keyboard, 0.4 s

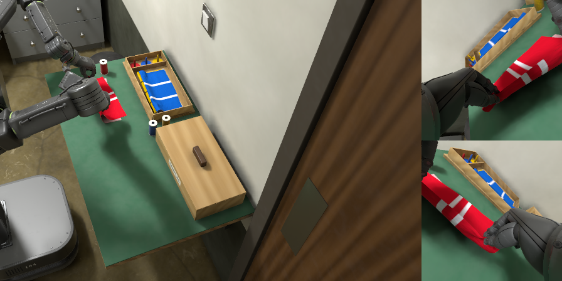R -286 1281 1152, 0 100 0, 90 0 43, 0, tips 13 31 106, 20 41 105, 7 42 106, -8 34 49, -18 33 44. L -361 1281 1311, 0 100 0, -90 0 -43, 0, tips 13 -34 105, 21 -42 105, 6 -42 107, -8 -34 48, -18 -34 43. Base. Camera 1335, 9 78 62, 99 -11 0

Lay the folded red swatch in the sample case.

R> d18 r69 w8 i2 l4 ring 0 1 -1 L> d18 r69 w8 i2 l3
